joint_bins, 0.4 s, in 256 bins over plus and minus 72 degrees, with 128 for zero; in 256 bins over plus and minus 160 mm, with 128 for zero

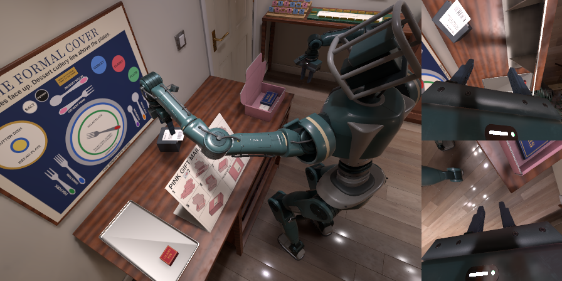R joints 116 44 -116 103 106 -79 -45, 460 -209 172, 0 0 -100, 99 13 0, 32. L joints 130 70 -108 57 90 -114 -98, 409 603 326, 0 0 -100, -99 -12 0, 76. Torso joints 381. Base. Camera -283 694 978, 61 -23 -76, -48 -87 -11

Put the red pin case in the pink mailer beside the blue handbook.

128 128 128 128 128 128 128 75 128 128 128 128 128 128 128 176 128 112 154 150
